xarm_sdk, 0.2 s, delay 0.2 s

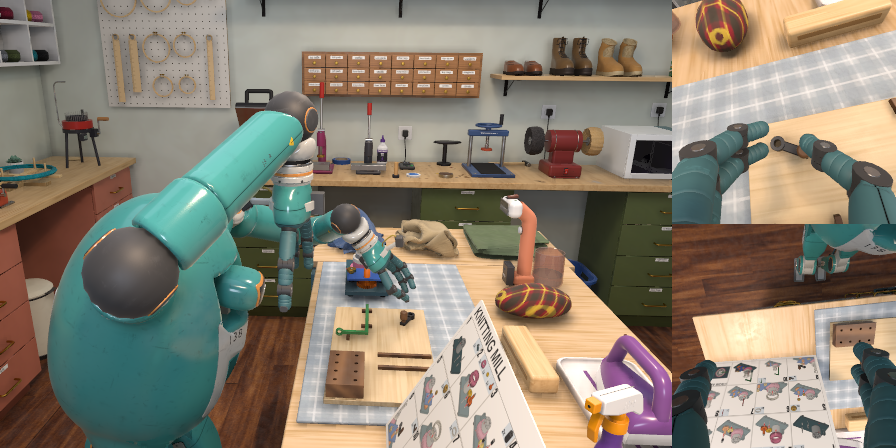R 307 -257 1219, 0 0 -100, 0 100 0, 126, tips 0 -75 146, 12 74 147, -12 74 147. L 497 235 983, 64 2 -77, -18 -97 -17, 29, tips 0 23 145, 12 -22 146, -12 -22 146. Base. Camera 435 -989 1540, -9 95 -30, 100 9 1
right.set_servo_cartesian([306.7, -257.2, 1218.7, 179.9, 0.2, 179.9])
right.set_gripper_position(850)
right.move_thumb(0.0, -74.9, 145.6)
right.move_index(11.5, 73.7, 146.7)
right.move_middle(-11.5, 73.7, 146.7)
left.set_servo_cartesian([496.8, 235.3, 983.1, -167.4, -38.1, -18.2])
left.set_gripper_position(193)
left.move_thumb(0.0, 23.5, 145.5)
left.move_index(11.5, -22.3, 146.4)
left.move_middle(-11.5, -22.2, 146.4)
base.move(0.0, 0.0, 0.0)

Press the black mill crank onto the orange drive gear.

right.set_servo_cartesian([306.7, -257.3, 1218.6, 179.8, 0.2, 179.9])
left.set_servo_cartesian([502.7, 244.0, 979.1, -174.2, -20.8, 12.4])
left.move_thumb(0.0, 23.2, 145.4)
left.move_index(11.5, -21.7, 146.7)
left.move_middle(-11.5, -22.1, 146.4)
